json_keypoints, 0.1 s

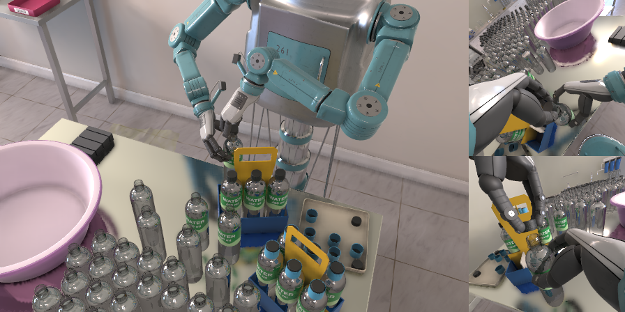R 366 -66 152, -11 82 -57, 99 13 0, 51, tips 15 14 124, 21 80 125, 5 81 125. L 371 -60 245, -24 -14 -96, -97 10 23, 20, tips 15 -29 124, 21 -64 125, 4 -66 125. Base. Camera 1123 385 1003, -61 -36 -71, -52 85 2
{"right": {"points": [378.4, -164.1, 219.9, 330.2, -70.7, 151.9, 400.9, -61.7, 151.6], "thumb": [15.2, 14.3, 124.5], "index": [20.7, 80.5, 125.4], "middle": [4.6, 80.7, 125.5]}, "left": {"points": [399.6, -43.5, 360.6, 351.3, -58.2, 249.9, 390.5, -62.3, 240.8], "thumb": [15.0, -29.4, 124.2], "index": [21.3, -64.2, 125.4], "middle": [3.6, -65.6, 125.2]}, "base": [0.0, 0.0, 0.000]}

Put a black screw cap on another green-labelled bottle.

{"right": {"points": [378.5, -164.3, 219.7, 337.7, -70.0, 151.7, 393.6, -62.8, 151.4], "thumb": [16.5, 37.2, 120.5], "index": [20.5, 65.0, 123.2], "middle": [4.4, 73.5, 123.7]}, "left": {"points": [399.6, -43.2, 360.6, 358.8, -58.7, 248.2, 383.0, -61.3, 242.5], "thumb": [16.0, -43.7, 120.2], "index": [20.1, -54.7, 122.5], "middle": [4.1, -59.6, 123.2]}, "base": [0.0, 0.1, 0.000]}
